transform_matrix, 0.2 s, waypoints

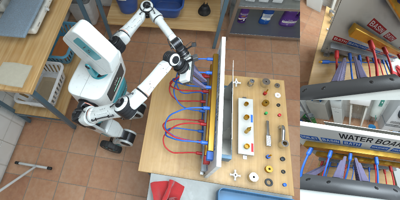R 607 97 1113, 63 10 -77, 15 -99 -1, 28. L 576 264 898, 71 -38 -59, 12 -76 64, 28. Base. Camera 607 -512 2159, -20 38 -90, 95 31 -8
right matrix: 0.760 0.152 0.632 0.607 0.111 -0.988 0.104 0.097 0.641 -0.008 -0.768 1.113; gripper: 0.028
left matrix: 0.694 0.118 0.711 0.576 0.522 -0.761 -0.384 0.264 0.496 0.638 -0.589 0.898; gripper: 0.028
base: 0.000 0.000 0.000

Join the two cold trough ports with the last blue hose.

right matrix: 0.772 0.134 0.622 0.592 0.091 -0.991 0.100 0.089 0.630 -0.021 -0.777 1.131
left matrix: 0.698 0.128 0.705 0.549 0.528 -0.756 -0.386 0.280 0.484 0.641 -0.595 0.923
